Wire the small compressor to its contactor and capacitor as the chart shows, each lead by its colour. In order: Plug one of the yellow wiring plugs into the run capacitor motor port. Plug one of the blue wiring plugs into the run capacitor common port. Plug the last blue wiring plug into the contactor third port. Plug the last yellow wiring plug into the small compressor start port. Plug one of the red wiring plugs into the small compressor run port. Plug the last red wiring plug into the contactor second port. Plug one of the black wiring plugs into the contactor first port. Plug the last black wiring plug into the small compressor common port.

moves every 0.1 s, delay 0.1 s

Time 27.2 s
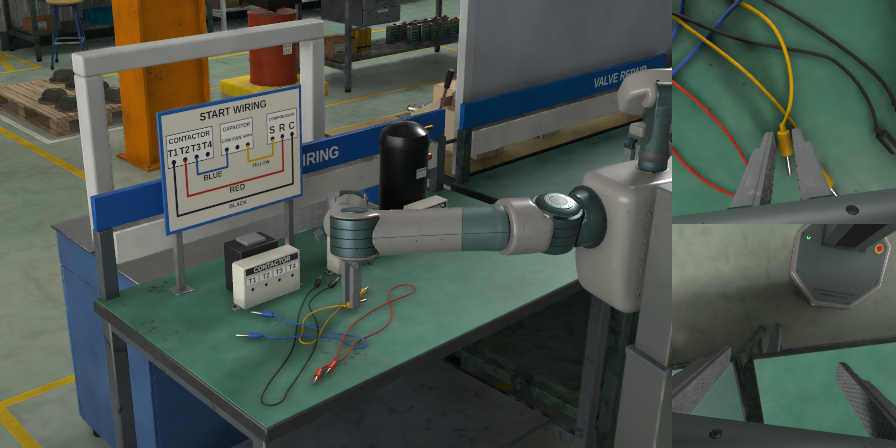C523 R704704809500600500409500459128e778669834 L508764760500600500448500586020e507679677

hold
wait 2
L503489504500498500500
L506478510500495500500e499490509
L512467520500484500500
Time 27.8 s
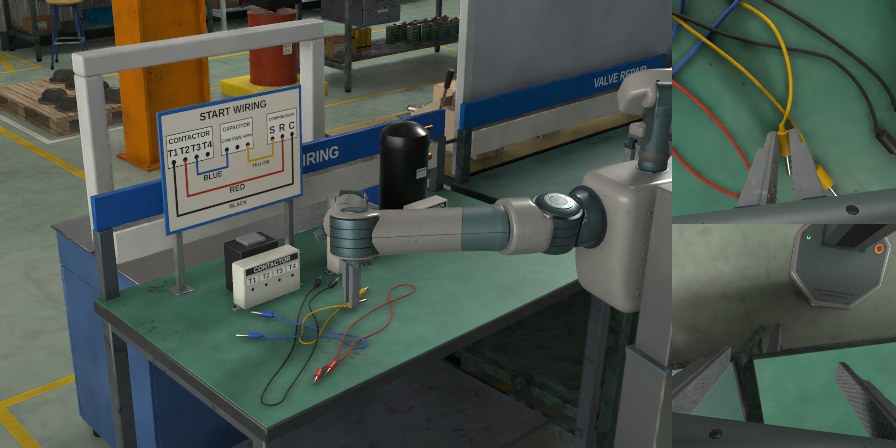C523 R704704809500600500409500460128e778669834 L508763760500600500448500585014e507679677

L517463527500472500500
L521467532500462500500
L522475533500457500500
L522484532500455500500
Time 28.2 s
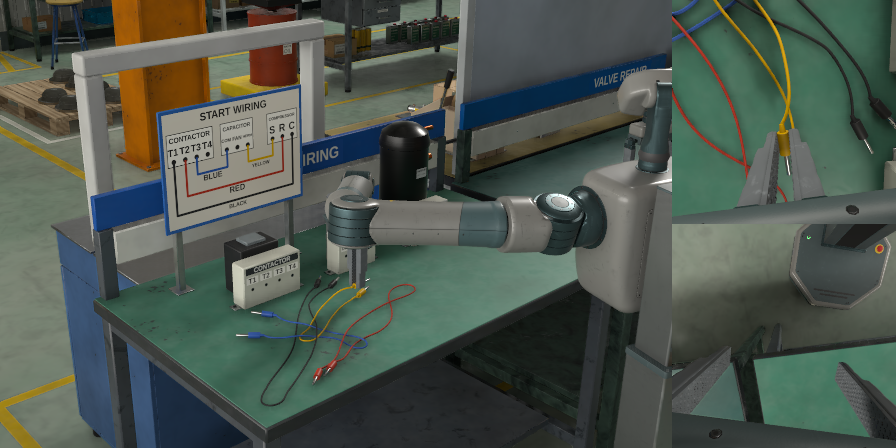C523 R704704809500600500409500460128e778669834 L513752769500600500427500568014e507674684

L522490531500455500500e499488534
L522495530501455500500e501488536
L522498530501455500500
L522499531501455500500
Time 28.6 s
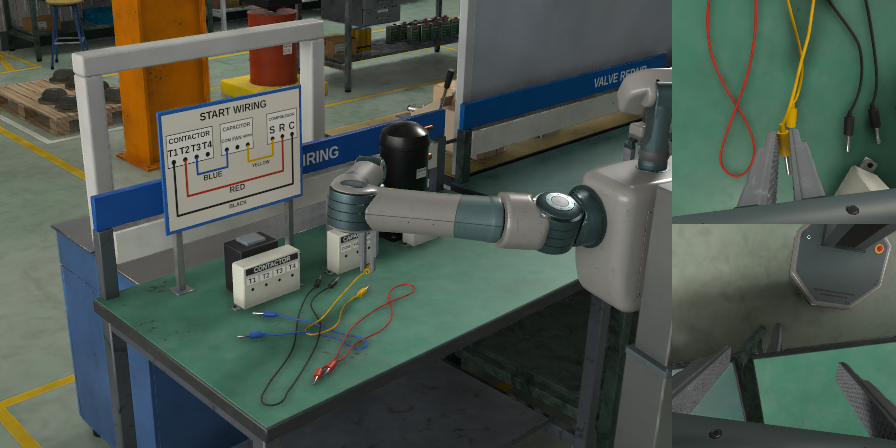C523 R704704810500600500409500459128e778668834 L520748780500600500403500522014e506670696

L522499532501455500500
L524501536501455500500
L524503540501456500500
L519506546501463500500e510495553
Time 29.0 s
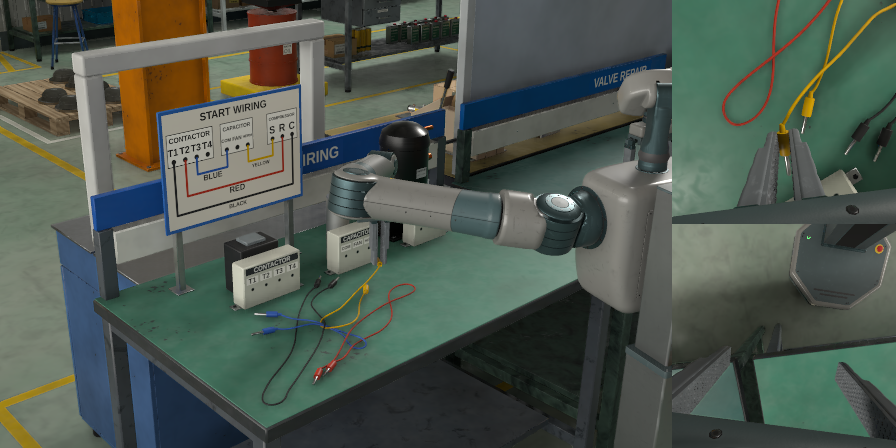C523 R704704810500600500409500460128e778669834 L529748792500600501407500464014e508668712

L513509548501472500500e512497553
L504510541501484500500
L497510529501492500500
L495506515
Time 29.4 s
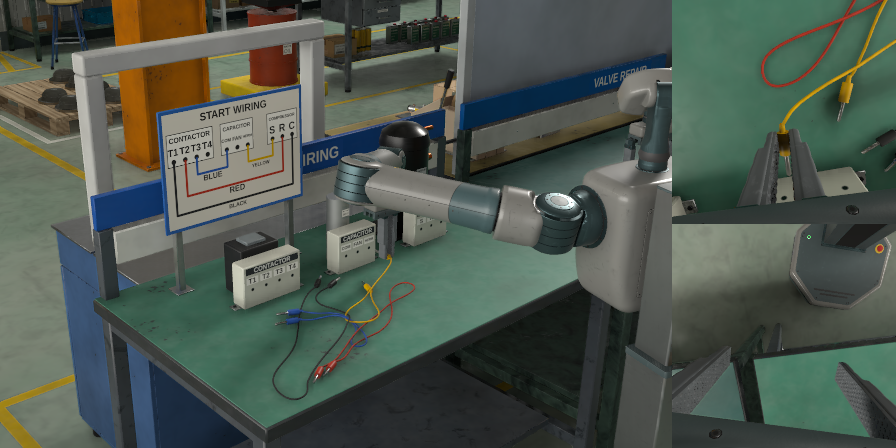C523 R704704810500600500409500459128e778669834 L533751806499600501422500438014e511667725

L496502506
hold
hold
hold
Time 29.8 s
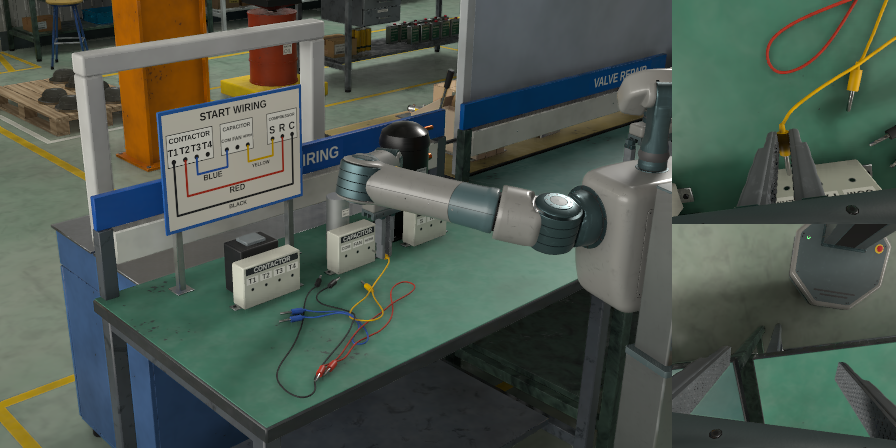C523 R704704809500600500409500459128e778669834 L532753810499600501423500436014e512668728

L500499503
L499499507
L498499509
L497499509
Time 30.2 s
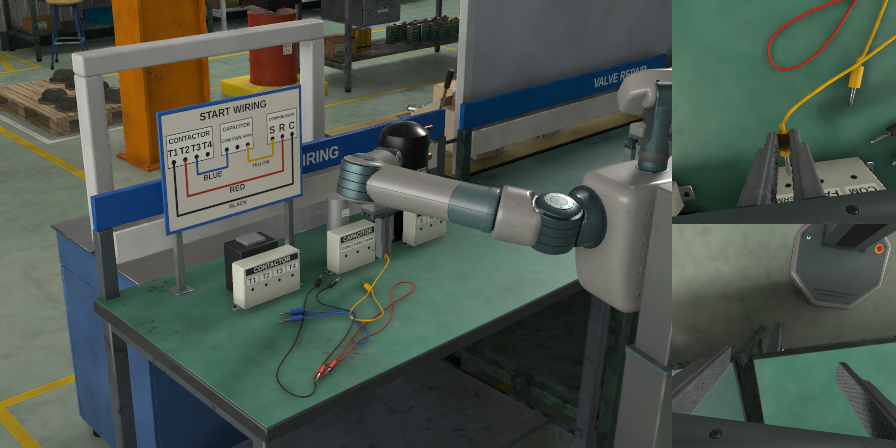C523 R704704810500600500409500460128e778669834 L531753812499600501423500436014e512668729

L497499508
L496499506500500500500
L496499506
L495499505
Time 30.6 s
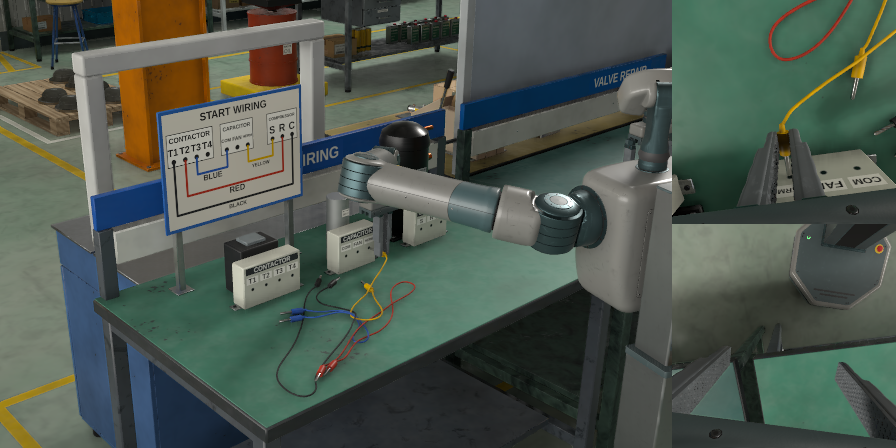C523 R704704810500600500409500460128e778669834 L530753815499600501423500436014e513669732

L497499504
hold
L500499500
hold
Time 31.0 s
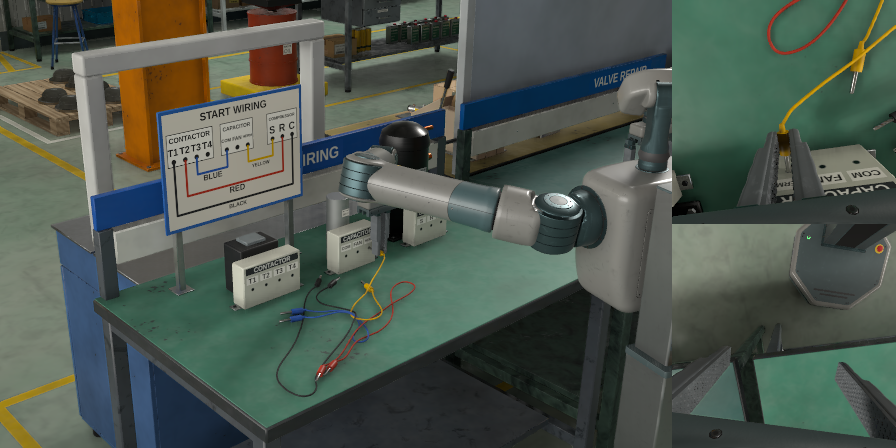C523 R704704810500600500409500459128e778669834 L529753816499600501423500436014e514669733

hold
L498499503
L495499506
L492499510501500501500
L490499511
L490499512502500502500
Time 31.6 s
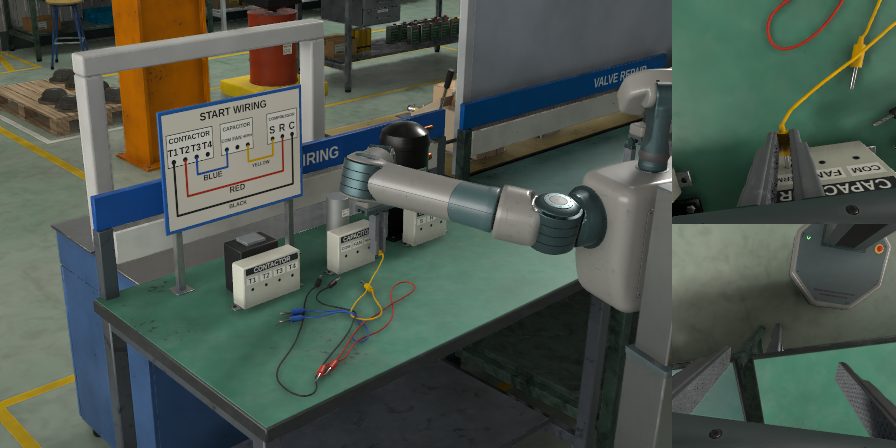C523 R704704809500600500409500459128e778669834 L527753818499600501423500436014e515669735

L491499511503500502500
L490499511
L491499510504500503500
Le501496502
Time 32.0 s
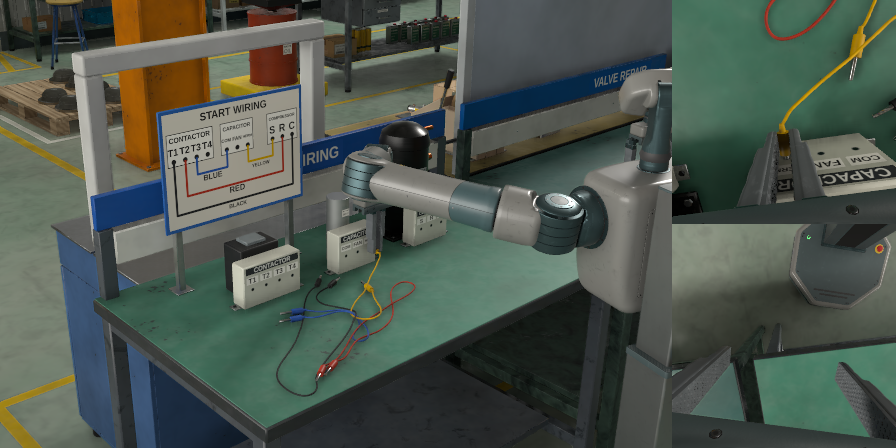C523 R704704809500600500409500459128e778669834 L525753820499600501423500436014e515670737

hold
L495499506503500502500
hold
hold
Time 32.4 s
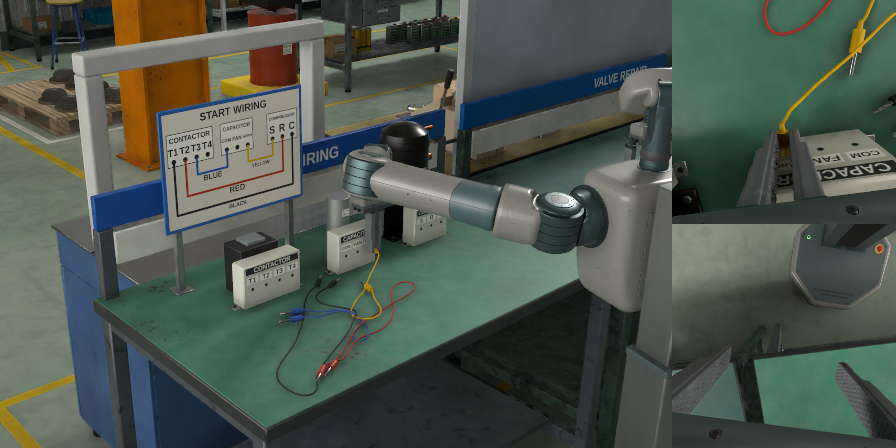C523 R704704809500600500409500459128e778669834 L525753821498600501423500436014e515669737

hold
L499499501501500500500
L502499498500500499500
L503499497
hold
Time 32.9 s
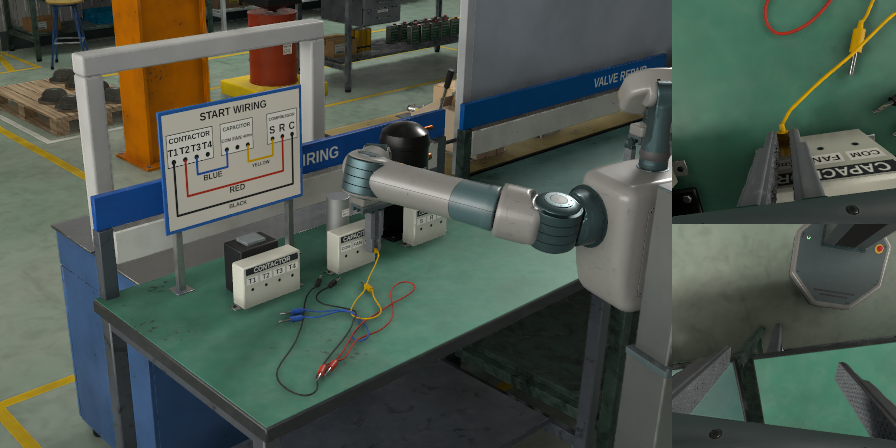C523 R704704810500600500409500460128e778669834 L525753821499600501423500436014e515669737

hold
hold
hold
hold
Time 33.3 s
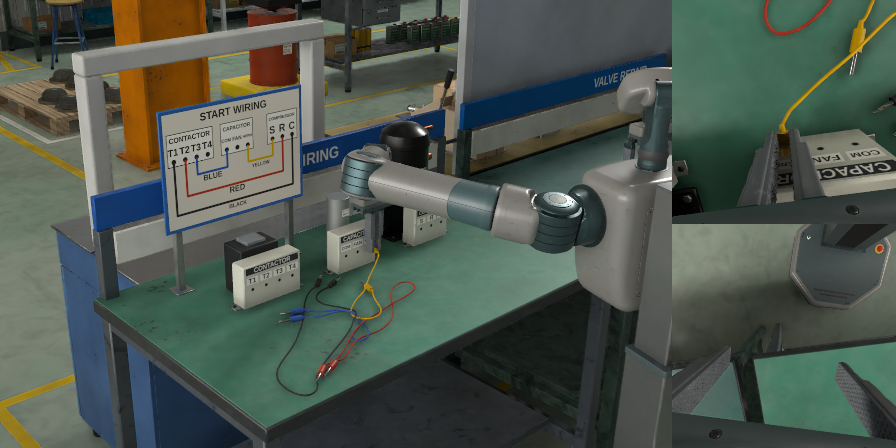C523 R704704810500600500409500460128e778668834 L525753821499600501423500436014e515669736

L501498499500500500500
hold
hold
hold
L501499499
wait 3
L501499499500500500513
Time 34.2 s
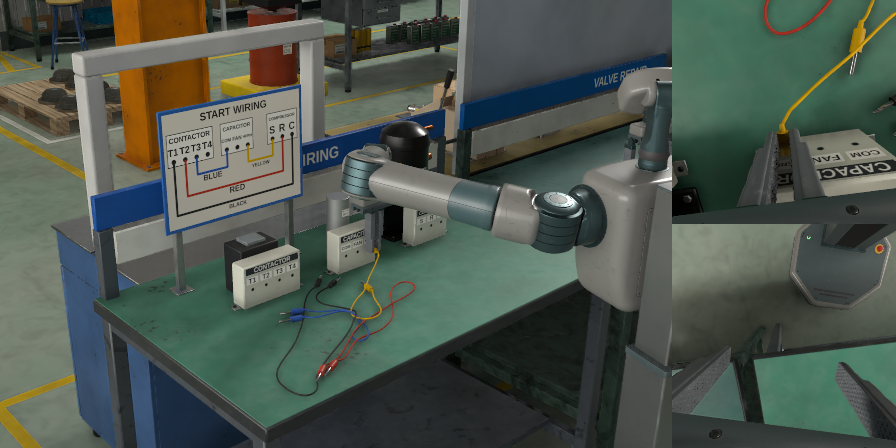C523 R704704810500600500409500460128e778668834 L525753821499600501423500436014e515669736

hold
hold
L500493495
L500485488
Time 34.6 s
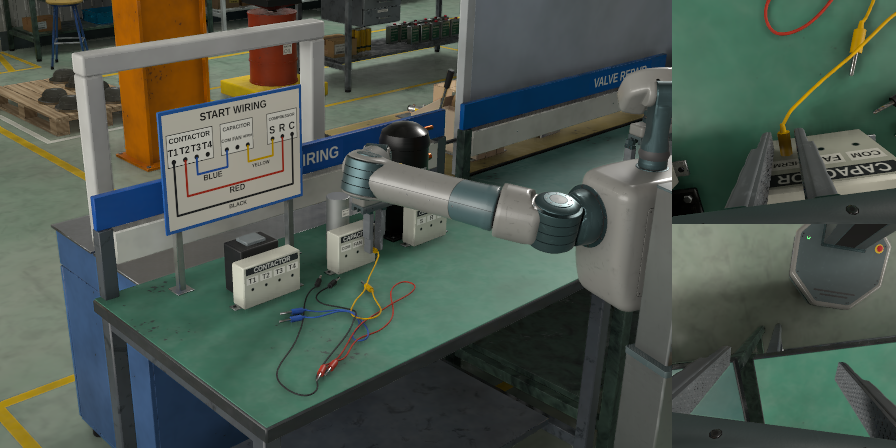C523 R704704810500600500409500460128e778668834 L525753821499600501423500436027e515669737

L493478476500497500500
L483478462499493499515
L471482451500486499500
L463490444500479499500e486499447
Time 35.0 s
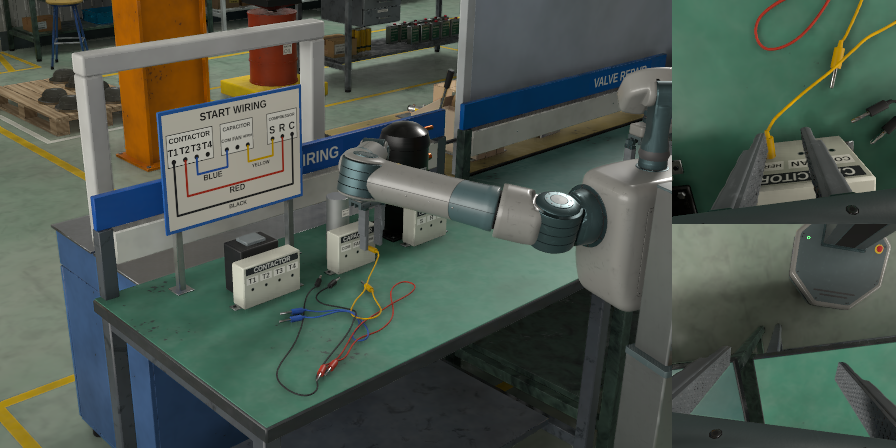C523 R704704810500600500409500459128e778668834 L522747812499600501426500432042e513667730

L458495442500472500500
L456498441499467500500
L456499442499463500500
L457500441499461500500
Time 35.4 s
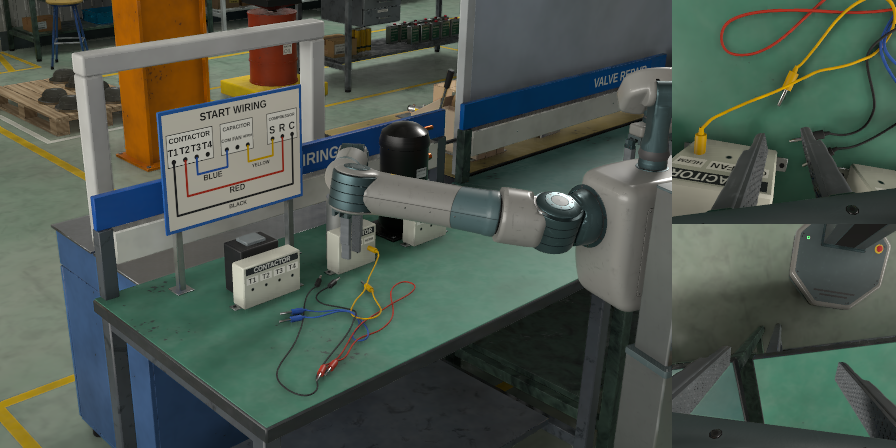C523 R704704809500600500409500460128e778668834 L507745793499600501452501412042e508667710

L457500441499460500500e498507449
L457499441500460500500
L457499442500462500500
L457499443500465500500
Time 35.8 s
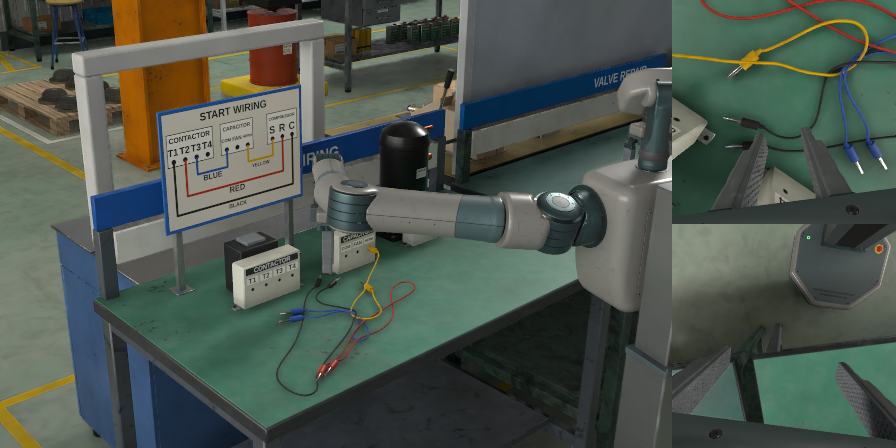C523 R704704809500600500409500460128e778669834 L492745774500600500498500400042e506670692

L460502447499472500500
L465505452499478500500
L473508463499486500500
L482511475500492500500
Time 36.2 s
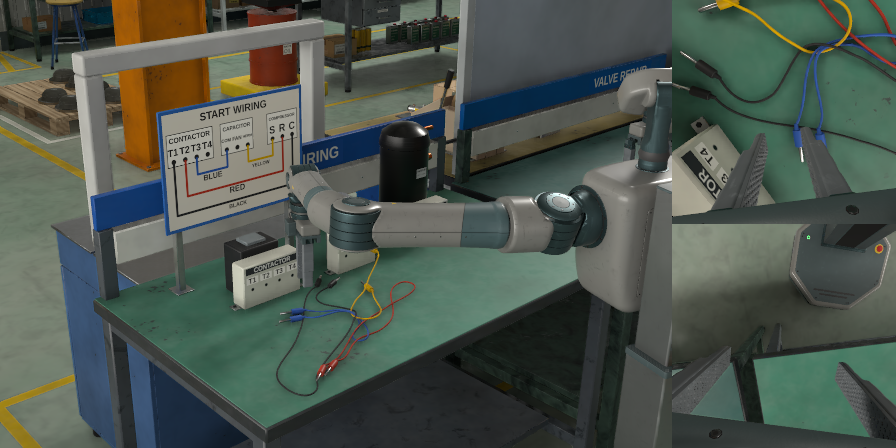C523 R704704809500600500409500460128e778669834 L478746756500600500530500405042e507674678

L491510486500496501500
hold
L500501498
hold
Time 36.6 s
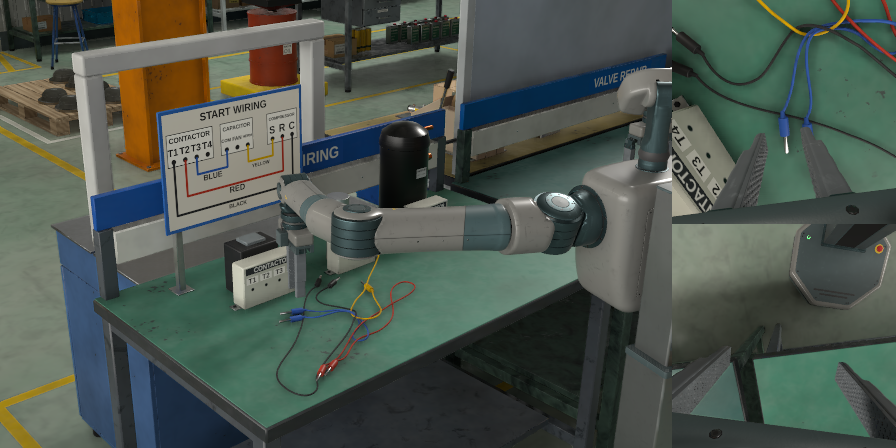C523 R704704809500600500409500460128e778669834 L474750751500600500535500406042e508677673

hold
L502508500500502500483
L502519500500503500500
L502528499500503500500
L502530500500503500500e499503506
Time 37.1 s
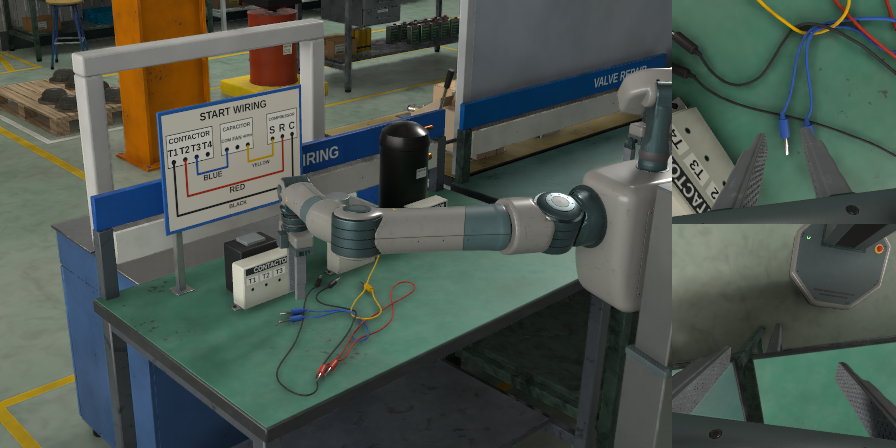C523 R704704809500600500409500459128e778669834 L474752751500600500534500406042e508677673

L502527499e499501506
L502521500
L501512499
hold
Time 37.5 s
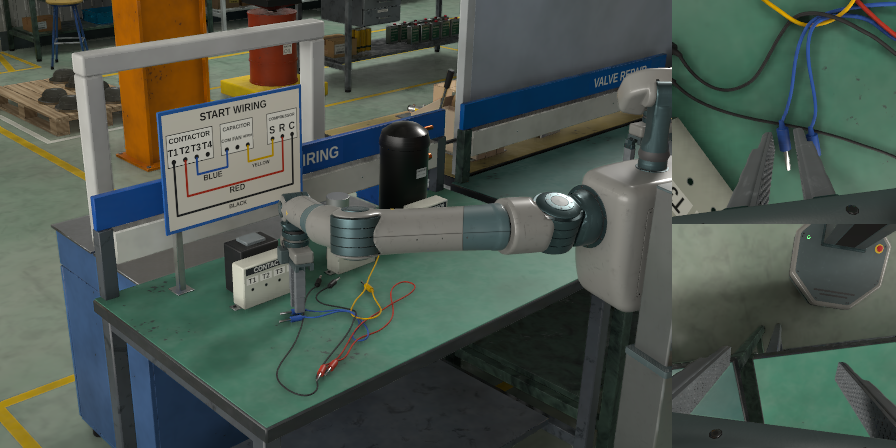C523 R704704809500600500409500459128e778669834 L474763752500600500531500405025e508678675

hold
hold
L501498500500500500475
hold
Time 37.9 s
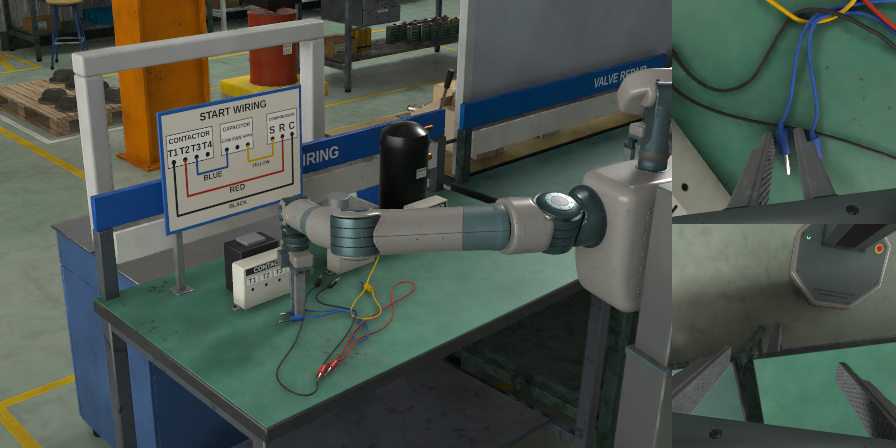C523 R704704809500600500409500460128e778669834 L474764751500600500531500405025e508678675

hold
hold
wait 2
L505489503500501500500
L509479508500503500500
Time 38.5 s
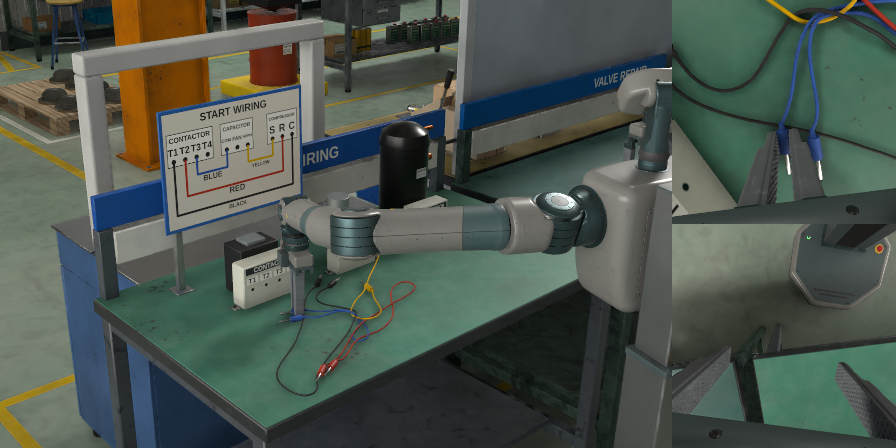C523 R704704809500600500409500460128e778669834 L474764752500600500531500405014e508678675

L518467517500510500500
L527462525500519500500
L536465534500529500500
L542472538500536500500
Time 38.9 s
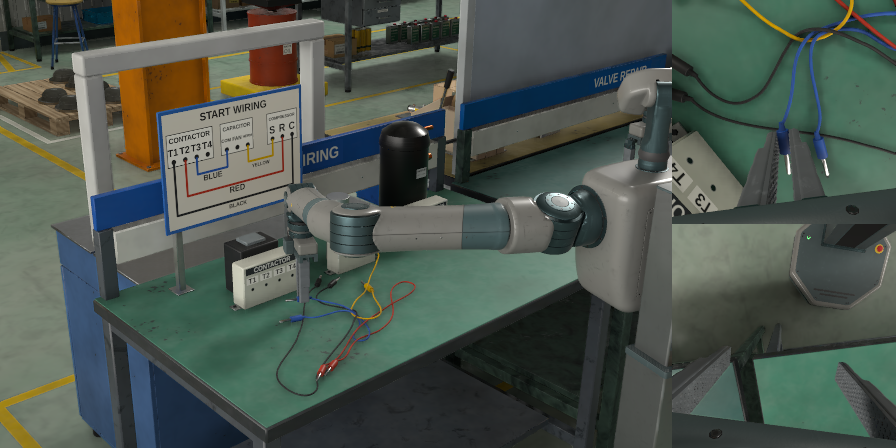C523 R704704809500600500409500460128e778669834 L479755756500600500522500402014e507676677

L544483539500540500500e497487530
L545492539500542500500e497489533
L545497539500543500500e498489535
L546500539500543500500e499490538
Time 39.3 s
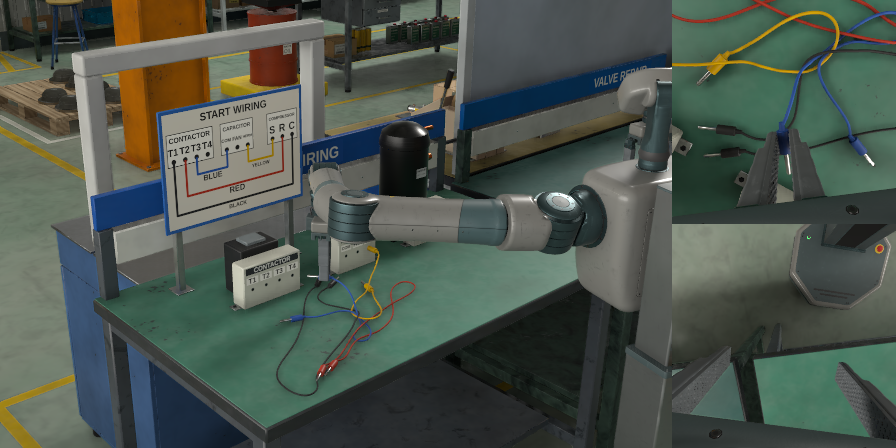C523 R704704810500600500409500459128e778668834 L495748771499600500471500404014e506671688

L547501542500540499500
L546502545500536499500
L538506547501527500500
L526510545501518500500
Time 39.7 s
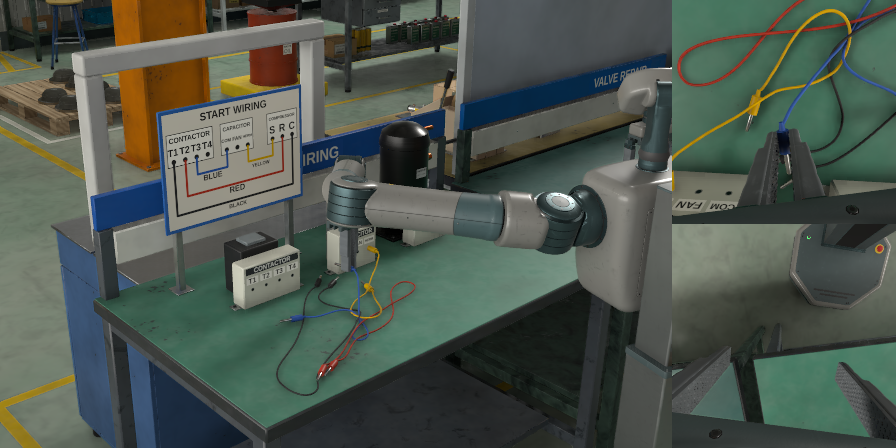C523 R704704809500600500409500460128e778669834 L509749784499600500435499424014e507669699

L511511537501509500500
L501509527
L497506514
L497502506
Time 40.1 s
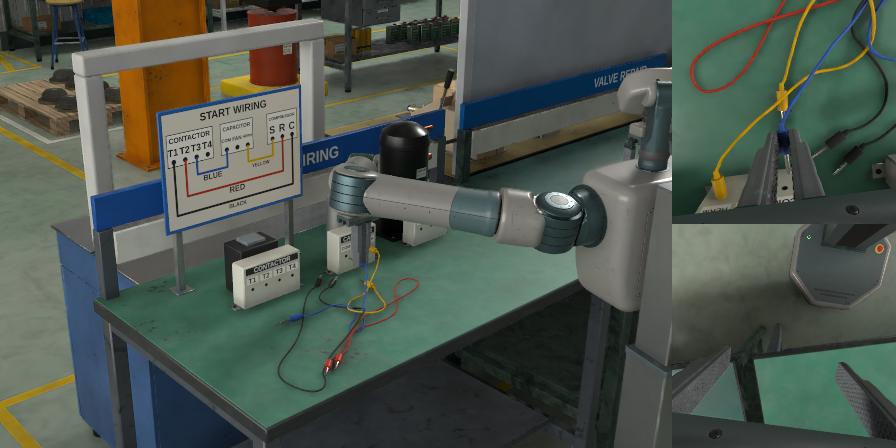C523 R704704810500600500409500459128e778669834 L515752797500600500423500436014e508669713

hold
hold
hold
hold
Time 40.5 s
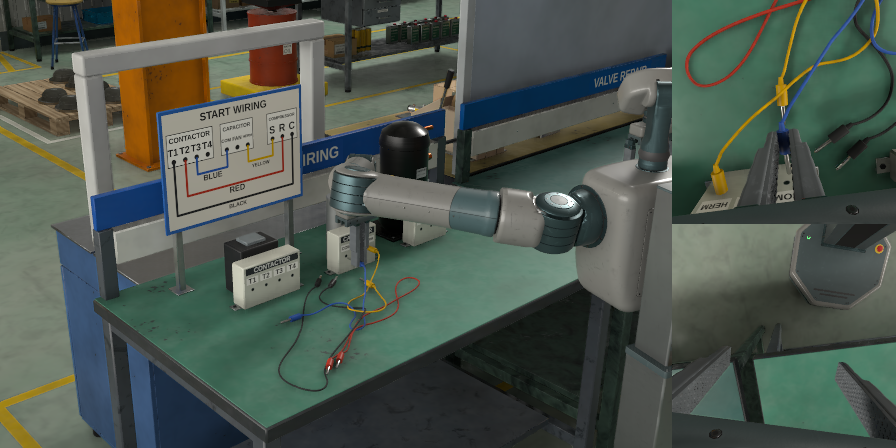C523 R704704809500600500409500460128e778668834 L514753799499600500423500436014e508670715

L500499503
L500499507
L499499509
L498499508e503496512
L496499506e502498509
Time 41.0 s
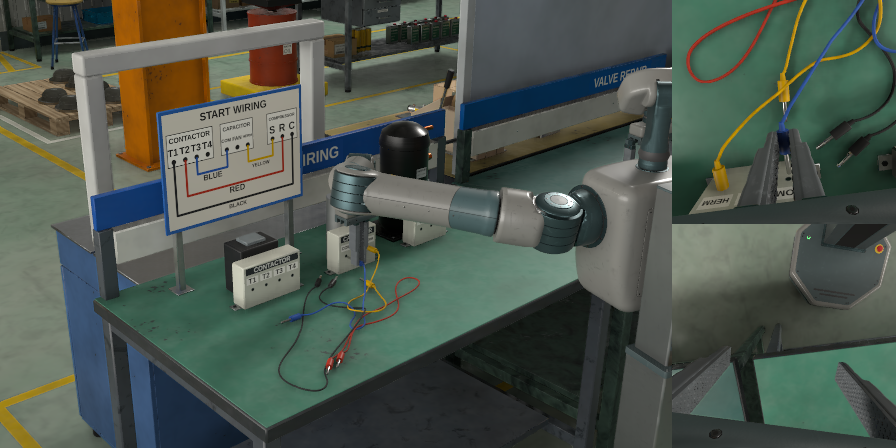C523 R704704810500600500409500460128e778669834 L514753801500600500423500436014e509670717

L495498505e502498508
hold
hold
L500499500
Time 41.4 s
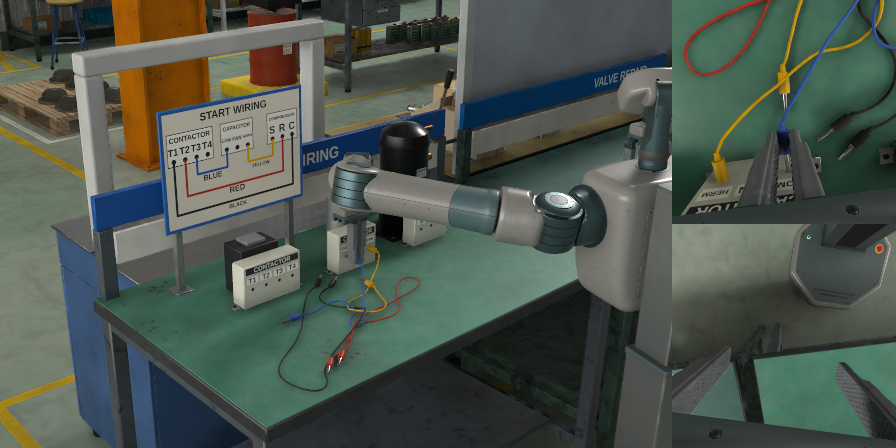C523 R704704810500600500409500459128e778668834 L512753803500600500423500436014e509669719

hold
hold
L498499503
L495499507
L492499510501500501500
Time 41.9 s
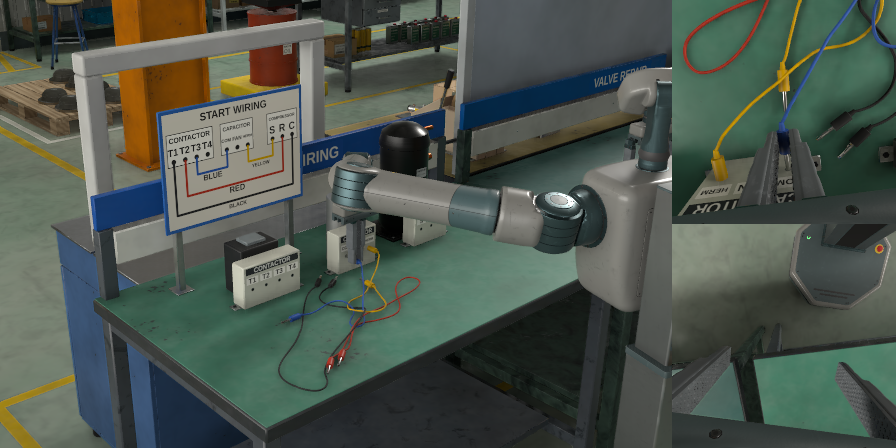C523 R704704809500600500409500460128e778668834 L512753804500600500423500436014e509669719

L491499511
L490499512503500502500
L490498511503500502500
L490499511
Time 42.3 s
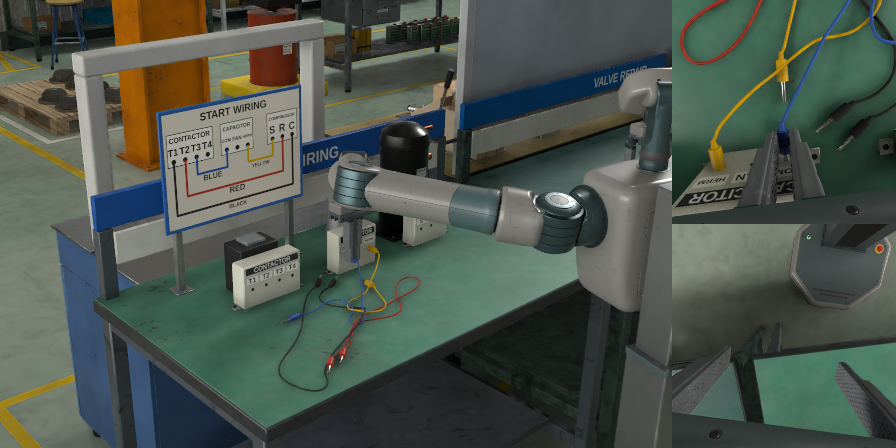C523 R704704809500600500409500459128e778669834 L510753806500600500423500436014e510670722

L491498510503500503500
L493498508
hold
hold
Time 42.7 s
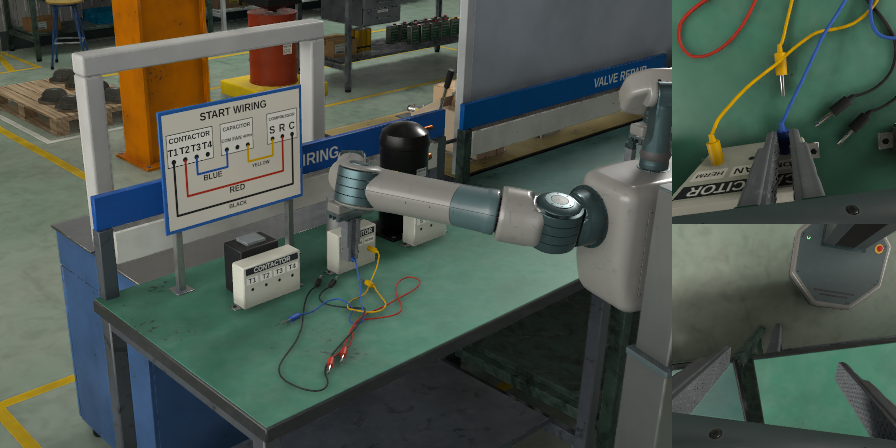C523 R704704809500600500409500459128e778669834 L509753807499600500423499436014e511670724

hold
L499498501502500501500
L502498498501500500500
L503498497500500499500
hold
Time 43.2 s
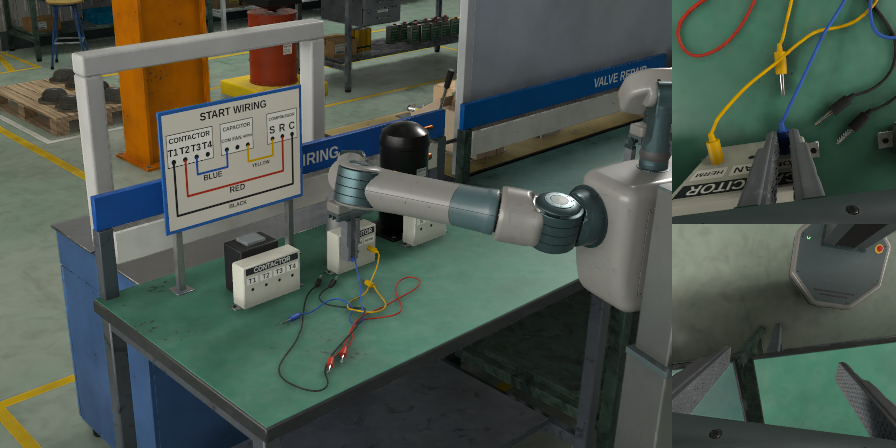C523 R704704810500600500409500460128e778669834 L508753808499600501423499436014e510670723

hold
hold
L501498499500500500500
hold
